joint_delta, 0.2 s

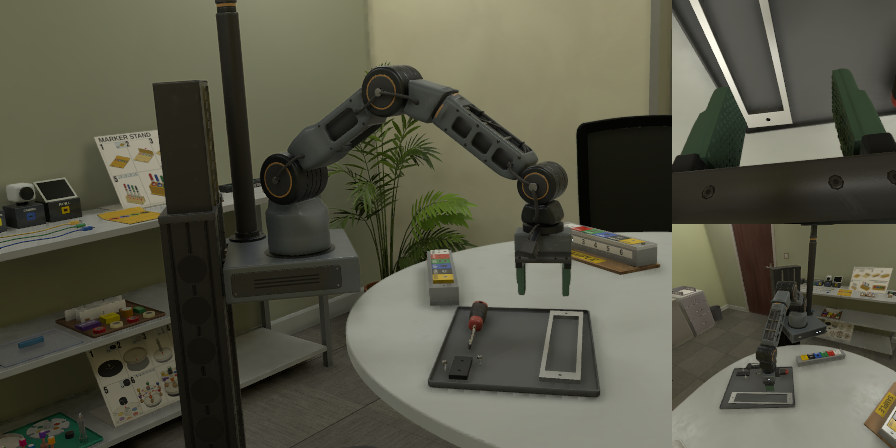R joints 41 50 76 0 54 -108, 480 -363 92, 0 0 -100, -92 40 0, 64. Torso joints 463. Base. Camera 12 -1572 483, 8 98 -20, 99 -10 -7

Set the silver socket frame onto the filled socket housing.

R518579376497539497500 B500500500
